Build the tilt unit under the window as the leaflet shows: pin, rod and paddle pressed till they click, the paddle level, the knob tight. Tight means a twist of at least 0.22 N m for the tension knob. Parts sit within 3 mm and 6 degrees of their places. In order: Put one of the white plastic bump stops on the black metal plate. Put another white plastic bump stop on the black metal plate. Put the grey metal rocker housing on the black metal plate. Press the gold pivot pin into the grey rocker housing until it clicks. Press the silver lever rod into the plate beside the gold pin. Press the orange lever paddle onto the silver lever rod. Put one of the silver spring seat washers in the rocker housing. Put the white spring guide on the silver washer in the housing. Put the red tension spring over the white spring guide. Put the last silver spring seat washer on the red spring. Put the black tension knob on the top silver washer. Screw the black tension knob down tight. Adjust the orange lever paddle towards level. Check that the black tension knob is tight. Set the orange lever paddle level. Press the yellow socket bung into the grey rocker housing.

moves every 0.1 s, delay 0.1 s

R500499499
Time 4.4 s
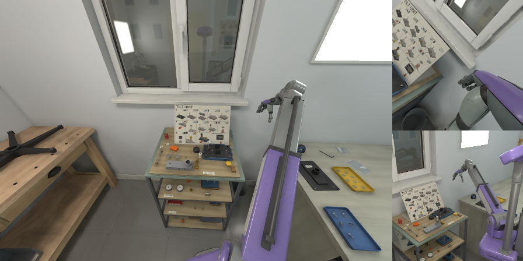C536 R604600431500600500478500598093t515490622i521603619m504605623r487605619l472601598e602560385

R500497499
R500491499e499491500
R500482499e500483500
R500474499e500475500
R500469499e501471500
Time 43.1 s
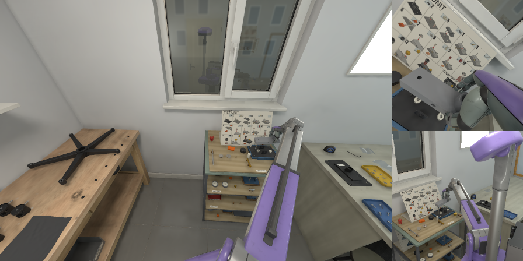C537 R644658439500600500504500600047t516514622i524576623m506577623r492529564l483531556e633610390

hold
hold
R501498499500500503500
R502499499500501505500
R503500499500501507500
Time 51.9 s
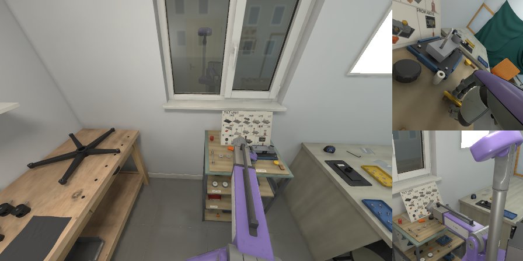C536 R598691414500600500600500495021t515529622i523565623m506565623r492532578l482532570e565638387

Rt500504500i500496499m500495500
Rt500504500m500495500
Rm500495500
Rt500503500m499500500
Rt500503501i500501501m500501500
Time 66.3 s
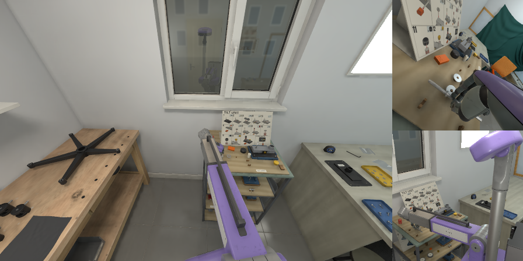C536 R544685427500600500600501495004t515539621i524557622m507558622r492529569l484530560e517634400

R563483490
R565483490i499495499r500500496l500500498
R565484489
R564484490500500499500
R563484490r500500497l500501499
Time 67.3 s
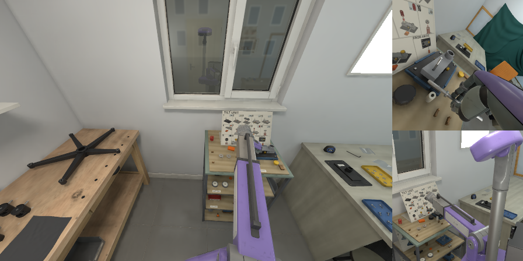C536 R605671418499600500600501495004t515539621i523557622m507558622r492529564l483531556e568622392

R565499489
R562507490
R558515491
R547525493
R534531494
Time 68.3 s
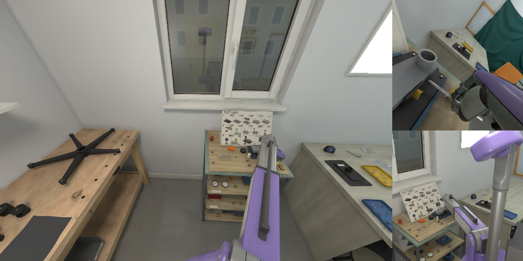C536 R642686413500600500600500495004t515539621i523557622m507558622r492529564l483531556e603633388

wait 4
R499499499
hold
hold
hold
R499498500
R499498500500501500500
R499498499501502500500
R500498500
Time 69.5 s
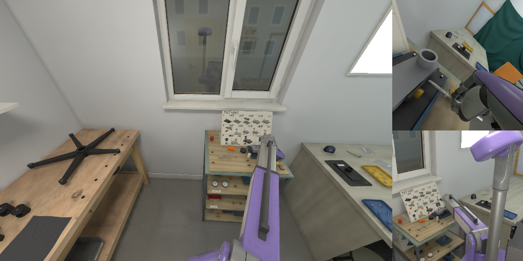C536 R642685413500600500600500494004t515539621i523557622m507558622r492529564l483531556e602634388

hold
R500499503t500509497m499495499l501500501
R499499504
R500499505
R500499504
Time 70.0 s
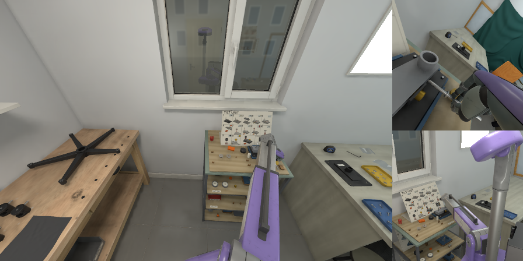C536 R642685414500600501600500493004t514538622i523557622m506558623r492529564l483531556e602633389

R500499505
R499499505
R500499499
Rt505510496i500497499
hold
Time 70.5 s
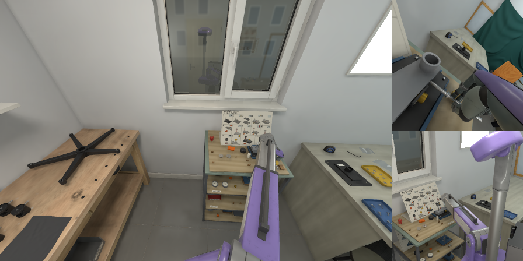C536 R642685415500600501600500493004t512538622i523556622m506557623r492529564l483531556e602634391

R499499499
hold
hold
R499499497
R499499495
R500499494
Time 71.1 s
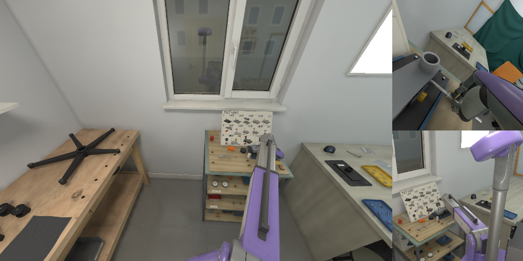C536 R642685415500600501600500493004t514538621i524557622m506557623r492529564l483531556e602634390

R500499496
hold
hold
hold
R501499499497500500500
R501499500495499500500
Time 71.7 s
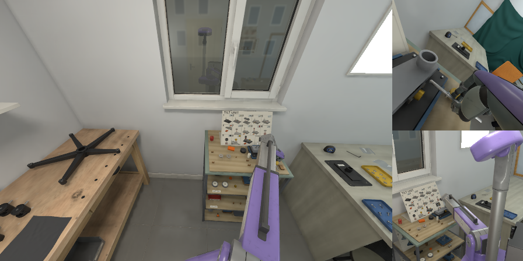C536 R642685413500600501600500493004t514538621i524557622m506557623r492529564l483531556e602634389

R501499501495499500500
R500499501
R500499502
R500499503t504510497i499495499
R500499505
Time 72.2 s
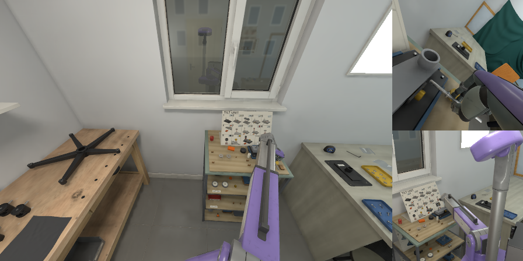C536 R642686414500600496600500494004t514538621i524557622m506557623r492529564l483531556e603634392

R500499505
R500499505
R500499505
R499499499
R499499497
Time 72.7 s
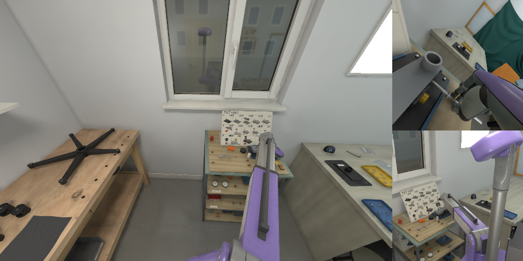C536 R642686416500600495600500494004t514538622i524557622m506557623r492529564l483531556e603634394

hold
hold
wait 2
R499499496
R499499494
hold
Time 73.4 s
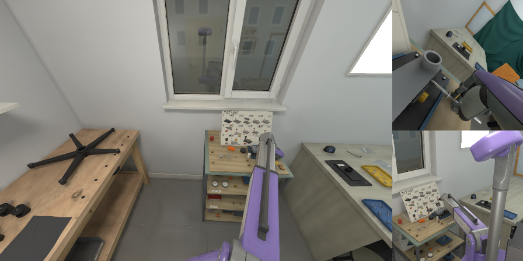C536 R642686415500600496600500494004t515538622i524557622m506557623r492529564l483531556e603634393

R500499497
hold
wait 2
R500498500500499500500
R501497500498497500500
R501496501498496500500
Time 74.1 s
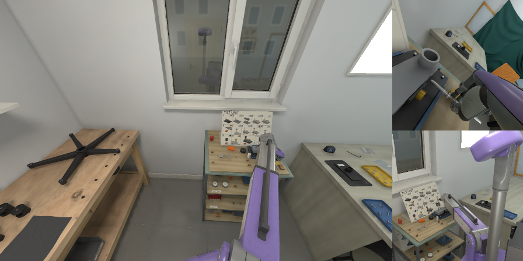C536 R642686414500600496600500494004t515538622i524557622m506557623r492529564l483531556e603634392

R501497503
R500498504
R500499505
R500499505
R500499505
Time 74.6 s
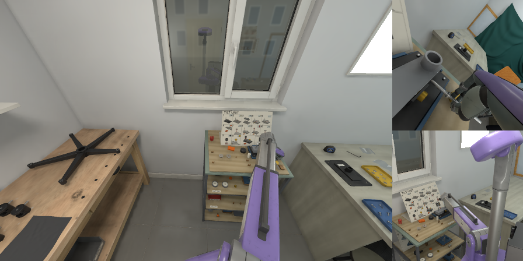C536 R643685416500600494600500498004t515538622i524557622m506557623r492529564l483531556e603633393

R499499505
R499499506
hold
R500499502
hold
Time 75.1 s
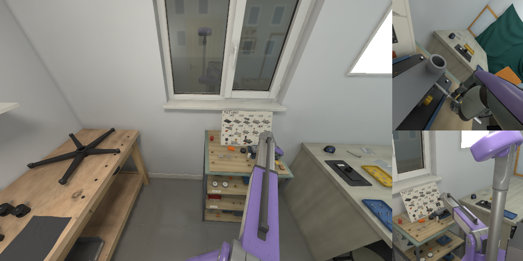C536 R643685418500600494600500498004t515538622i524557622m506557623r492529564l483531556e603633396

hold
R500499502t503518492i498492498m500492496r499501499l501500502
R500498505t504526486i497488496m499487493
R500498510t505527486i497487496
R500499513t505528486i497486495m499485493l500500501
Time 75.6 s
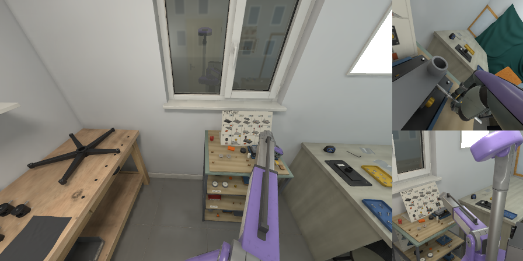C536 R643685420500600494600500498002t515539622i523556622m505556622r492529565l483531557e604633397

R500499516m501486493r500500498
R500499515
R500499512t506529485l501500500
R500499508
R500498506
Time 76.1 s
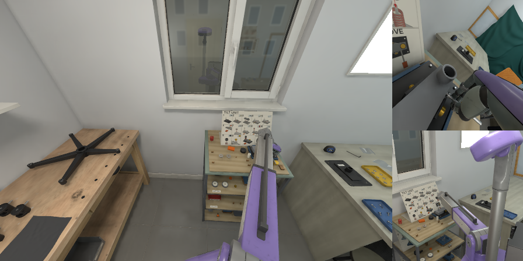C537 R644686425500600494600500498002t515538622i522556621m507555622r492529564l483531557e605634402

R500498505
R500498504
R500499504
hold
R499498502
